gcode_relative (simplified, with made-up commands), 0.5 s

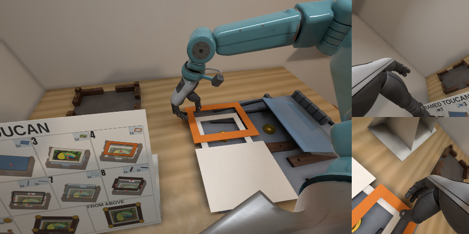R 459 -246 87, -15 -41 -90, 30 85 -43, 30, tips 15 25 124, 24 70 125, 6 69 125. L 387 190 483, 31 0 -95, -95 0 -31, 96, tips 15 12 123, 21 -106 124, 4 -106 125. Base. Head -28 49. Camera 180 -37 458, 58 -31 -75, -47 -88 0

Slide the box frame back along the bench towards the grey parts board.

T1 G91 G1 X62.3 Y59.6 Z17.5 A9.1 B-3.3 C0.4 S35.5
T1 M100 (thumb) 0.0 -1.0 0.0
